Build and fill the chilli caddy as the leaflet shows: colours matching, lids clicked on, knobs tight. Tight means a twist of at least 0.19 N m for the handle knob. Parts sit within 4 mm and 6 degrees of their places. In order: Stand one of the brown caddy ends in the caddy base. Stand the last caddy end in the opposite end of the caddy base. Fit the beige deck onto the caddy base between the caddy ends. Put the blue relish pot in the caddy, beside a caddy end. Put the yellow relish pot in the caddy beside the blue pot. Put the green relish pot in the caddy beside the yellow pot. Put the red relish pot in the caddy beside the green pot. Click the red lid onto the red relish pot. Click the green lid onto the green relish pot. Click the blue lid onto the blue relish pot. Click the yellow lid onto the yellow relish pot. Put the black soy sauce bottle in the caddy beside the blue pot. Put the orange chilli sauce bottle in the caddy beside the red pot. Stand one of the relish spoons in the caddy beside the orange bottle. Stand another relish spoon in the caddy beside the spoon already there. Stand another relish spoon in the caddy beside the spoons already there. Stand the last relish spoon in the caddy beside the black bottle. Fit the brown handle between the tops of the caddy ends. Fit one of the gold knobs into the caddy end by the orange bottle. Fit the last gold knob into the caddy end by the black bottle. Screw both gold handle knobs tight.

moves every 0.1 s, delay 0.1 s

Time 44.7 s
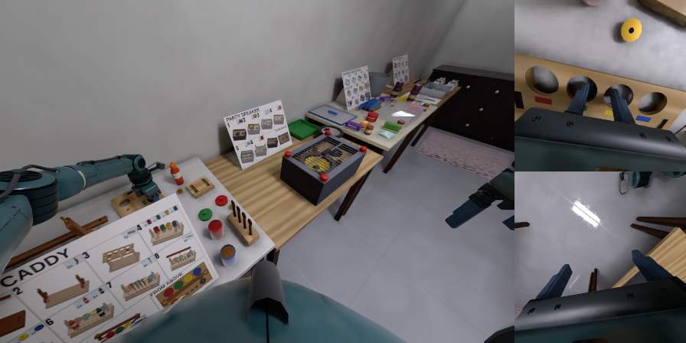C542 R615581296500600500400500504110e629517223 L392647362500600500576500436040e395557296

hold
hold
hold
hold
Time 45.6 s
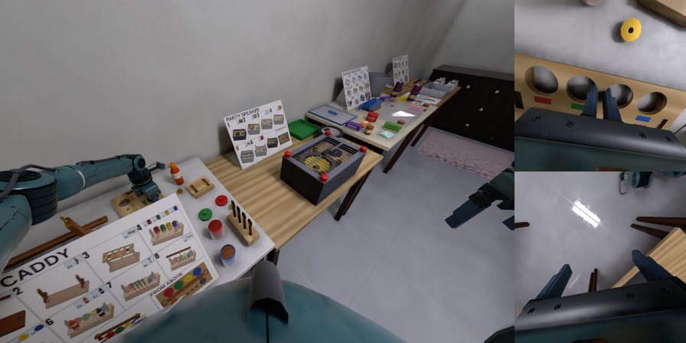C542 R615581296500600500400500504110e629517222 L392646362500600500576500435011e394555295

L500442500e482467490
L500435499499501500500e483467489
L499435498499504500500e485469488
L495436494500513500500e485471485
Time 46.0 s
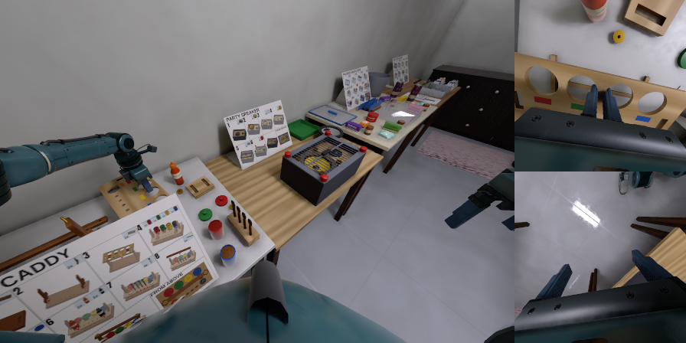C542 R615581296500600500400500504110e629517223 L392620362500600500576500435011e385539290

L490440489499523500500
L485453484499532500500
L484466482499537500500
L483477481499539500500
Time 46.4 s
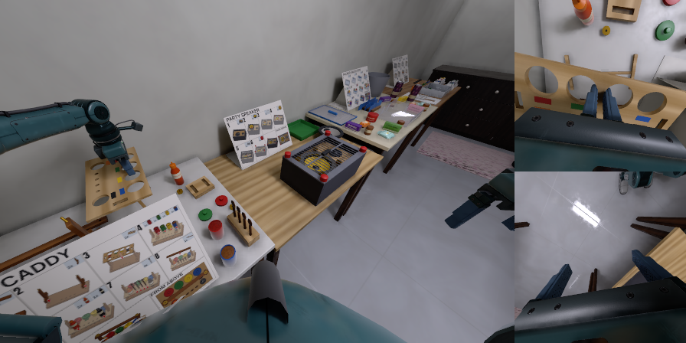C542 R615581296500600500400500504110e629517223 L387597357500600500547500412011e378531282

L483483481499540500500
L482488481500540501500e488497482
L482491481500540501500e489497482
L483492481500540500500e490498482
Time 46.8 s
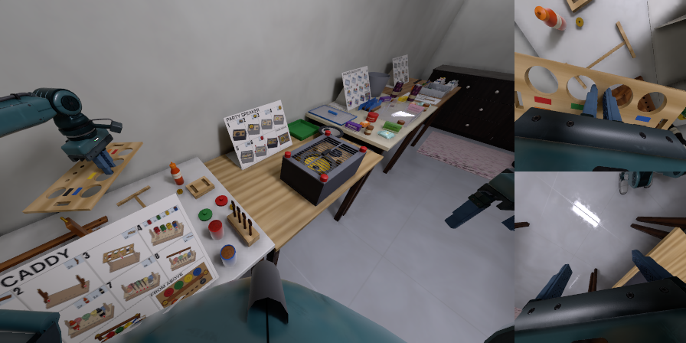C542 R615581296500600500400500504110e629517223 L379591349500600500490500401011e373530273

L483492481499540500500
L483491481500540500500
L483491481500541501500
L482491481500541501500
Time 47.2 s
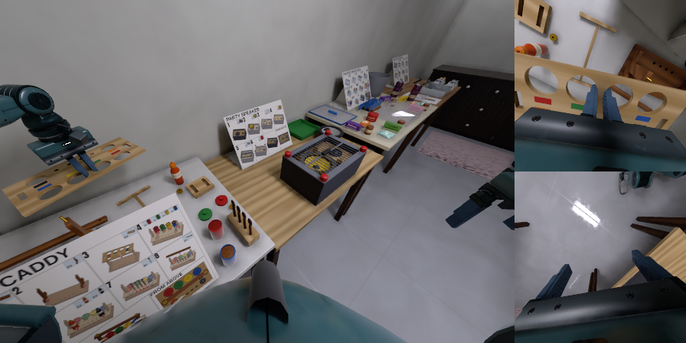C542 R615581296500600500400500504110e629517222 L373587342500600500442500419011e370530267

L482492481499540501500
L482492481500540500500
L483491481500540500500
L483491481500540500500
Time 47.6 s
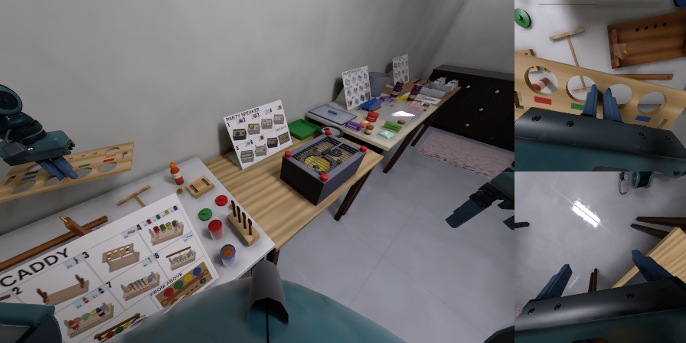C542 R615581296500600500400500504110e629517222 L364583333500600500404500473011e366533257

L483492481500540501500
L483492481500540501500
L483491481500540500500
L483491481500540500500
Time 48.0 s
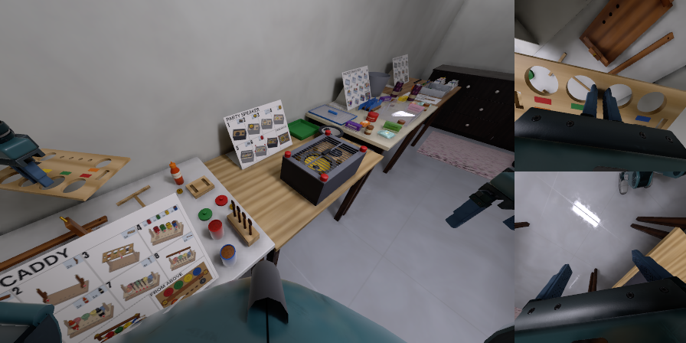C542 R615581296500600500400500504110e629517222 L358580326500600500403500524011e364534252

L482492481500540500500
L482492482500541500500
L483492481500541501500
L483491481500540501500
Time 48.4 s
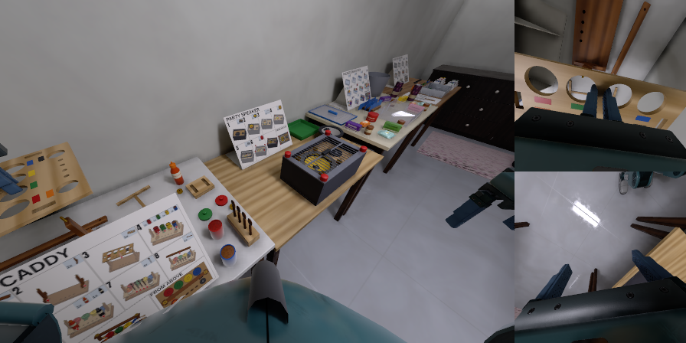C542 R615581296500600500400500504110e629517223 L349576318500600500439500579011e363537244

L483491481500540500500
L483492481499540500500
L483494481500540500500
L483497481500540500500
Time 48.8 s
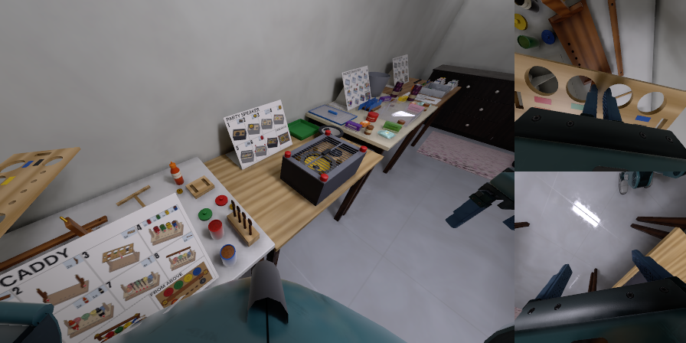C542 R615581296500600500400500504110e629517223 L342573309499600499494501600011e363538239

L483502481500540500500
Re501500500 L483512482499540500500e500509488
L484524483499537500500
L488541488500528500500
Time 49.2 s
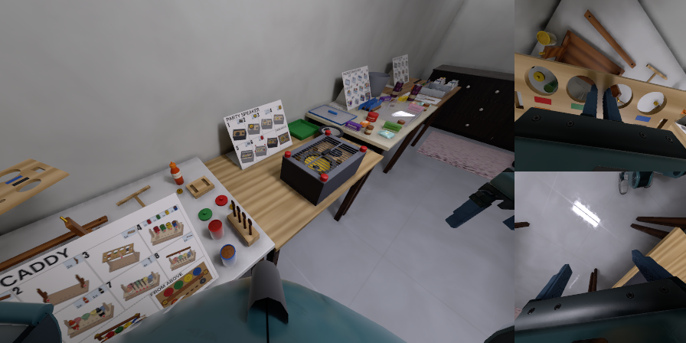C542 R615581296500600500400500504110e629517223 L335575302499600499544501590011e362540236

L492553490500518500500
L496546495
L499533498500502500500
L501517500
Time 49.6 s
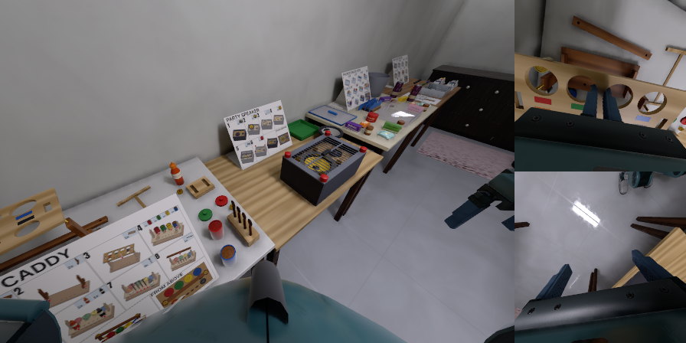C542 R615581296500600500400500504110e629518223 L332596298499600500568501573011e363544230

hold
hold
L500499500
hold
hold
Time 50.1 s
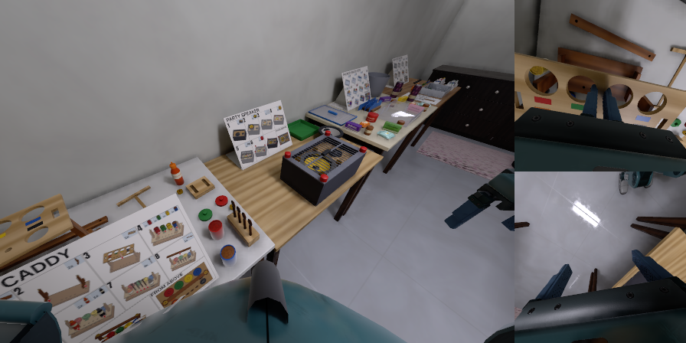C542 R615582296500600500400500504110e629518223 L332599298499600500568501573011e363544230

hold
L501509499500501499500
L502518498
L501519498499500499500
L501514499
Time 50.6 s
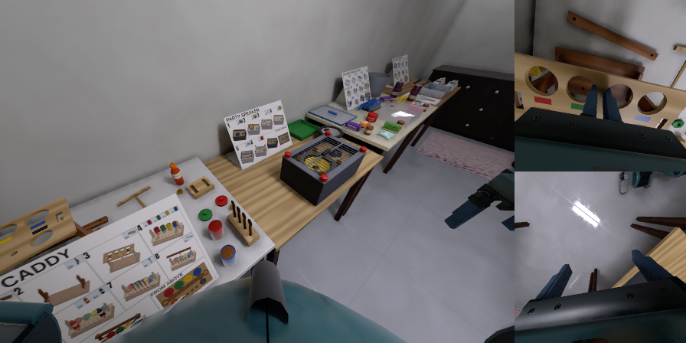C542 R615582296500600500400500504110e629518223 L332605298500600499569501573011e363544230

L501512500
L500511500
L500507500
hold
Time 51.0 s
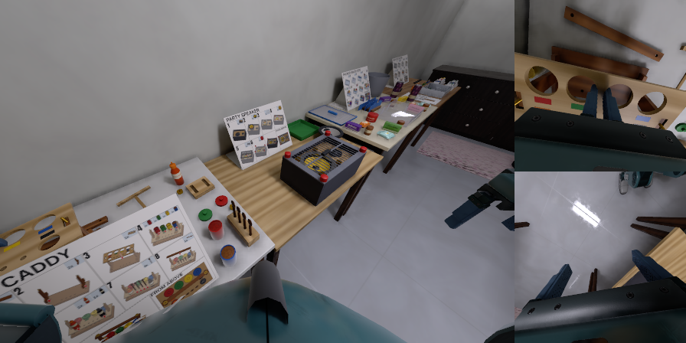C542 R615582296500600500400500504110e629518223 L332609298500600499568501573011e363543231

hold
hold
hold
L500509500500500500500e501505500
L500520500e500503503
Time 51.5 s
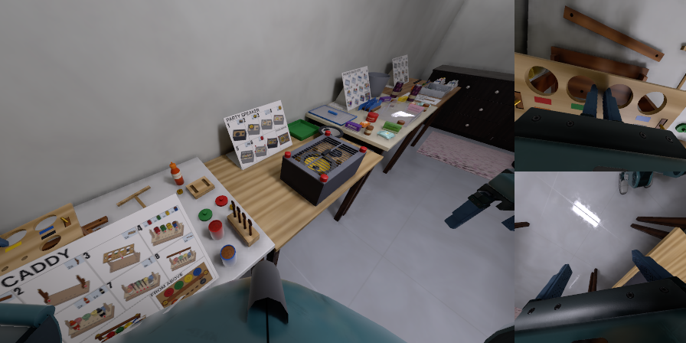C542 R615582296500600500400500504110e629518223 L332611298500600499569501573011e363544231

L500527500
L500529500500500501500
L499530499
L500530499e498492514
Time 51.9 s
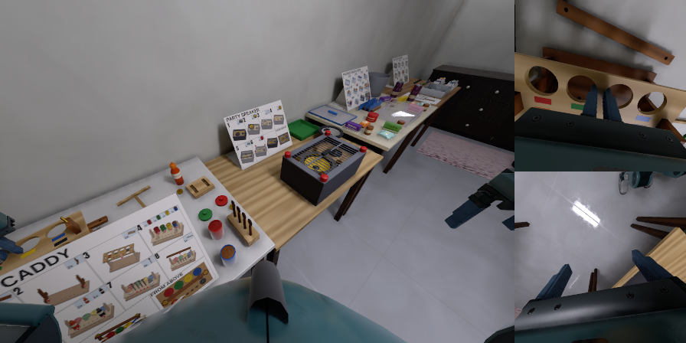C542 R615581296500600500400500504110e629518223 L332623298499600499568501573011e363543234

L500529500
L500527501
L499521500
L500515499
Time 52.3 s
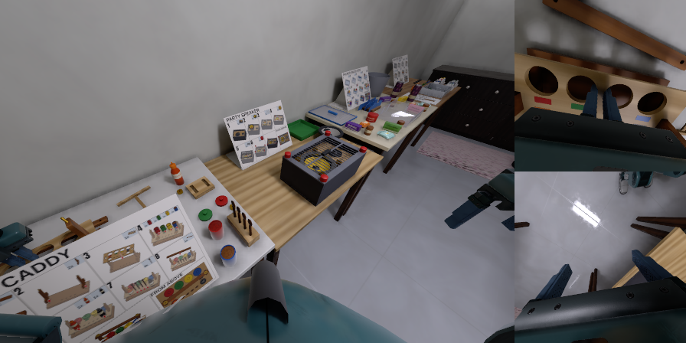C542 R615582296500600500400500504110e629518222 L332635298499600499568501573011e363541241

L500507500
L500502500
hold
hold
hold
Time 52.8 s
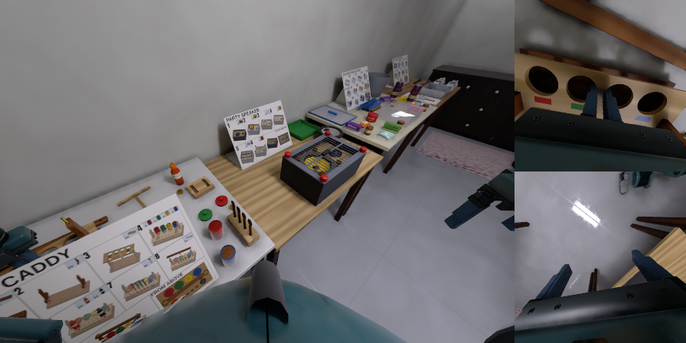C542 R615582296500600500400500504110e629518223 L332637298500600499568501573011e363541243

L500500500500500501524
hold
hold
hold
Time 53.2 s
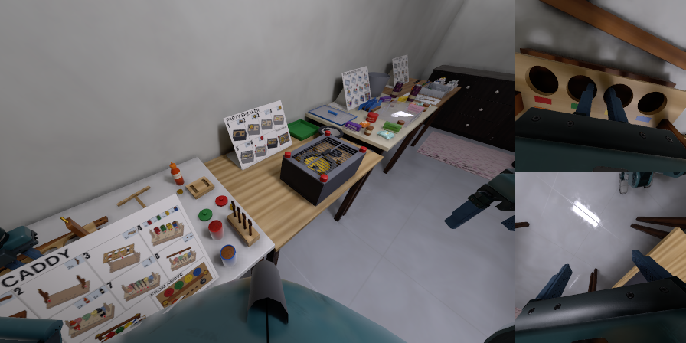C542 R615582296500600500400500504110e629518223 L332637298499600499568501573033e363541243

hold
hold
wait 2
L500487500
L500471500500500499540
